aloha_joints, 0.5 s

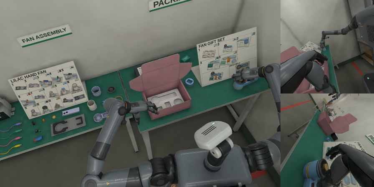R joints 30 61 -3 84 100 -78 -78, 633 -386 842, 43 8 -90, 15 98 15, 80, tips 17 -2 124, 28 95 125, 6 95 125, -13 40 67. L joints -22 86 52 129 142 -76 -26, 362 245 979, -9 -28 -96, -38 90 -22, 96, tips 17 13 122, 29 -106 123, 6 -107 125, -18 -107 121. Torso joints 471. Base. Camera -209 221 2004, 58 4 -81, -8 -99 -10
[-0.386, 1.494, 0.902, 2.252, 2.479, -1.331, -0.459, 1.00, 0.017, 0.013, 0.122, 0.029, -0.106, 0.123, 0.006, -0.107, 0.125, -0.018, -0.107, 0.121, 0.525, 1.073, -0.044, 1.473, 1.752, -1.370, -1.367, 0.83, 0.017, -0.002, 0.124, 0.028, 0.095, 0.125, 0.006, 0.095, 0.125, -0.013, 0.040, 0.067, 0.471, 0.000, 0.000, 0.000]

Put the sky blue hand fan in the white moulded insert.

[-0.386, 1.494, 0.902, 2.252, 2.479, -1.331, -0.459, 1.00, 0.017, 0.013, 0.122, 0.029, -0.106, 0.123, 0.006, -0.107, 0.125, -0.018, -0.107, 0.121, 0.493, 1.045, -0.054, 1.460, 1.737, -1.345, -1.412, 0.84, 0.017, -0.002, 0.123, 0.028, 0.094, 0.125, 0.006, 0.095, 0.125, -0.013, 0.040, 0.067, 0.471, 0.000, 0.000, 0.000]
